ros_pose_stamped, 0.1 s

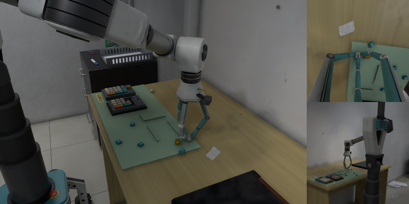R 580 -357 30, 0 0 -100, -92 39 0, 13, tips 0 -13 199, 12 8 199, -10 6 199. Base. Camera 222 -960 528, 32 82 -47, 93 -37 -2
pose: {position: {x: 0.5798, y: -0.3572, z: 0.0300}, orientation: {x: 0.553, y: -0.833, z: 0.003, w: 0.000}}
gripper: {position: 0.0131}
thumb: {thumb_x: 0.0000, thumb_y: -0.0130, thumb_z: 0.1990}
index: {index_x: 0.0119, index_y: 0.0080, index_z: 0.1993}
middle: {middle_x: -0.0098, middle_y: 0.0060, middle_z: 0.1987}
base: {forward: 0.0000, left: 0.0000, turn_left: 0.000}

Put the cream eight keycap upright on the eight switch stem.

pose: {position: {x: 0.5727, y: -0.3366, z: 0.0538}, orientation: {x: 0.508, y: -0.862, z: 0.004, w: 0.007}}
gripper: {position: 0.0001}
thumb: {thumb_x: 0.0000, thumb_y: -0.0092, thumb_z: 0.1977}
index: {index_x: 0.0068, index_y: 0.0030, index_z: 0.1972}
middle: {middle_x: -0.0070, middle_y: 0.0047, middle_z: 0.1979}
base: {forward: 0.0001, left: 0.0001, turn_left: 0.000}
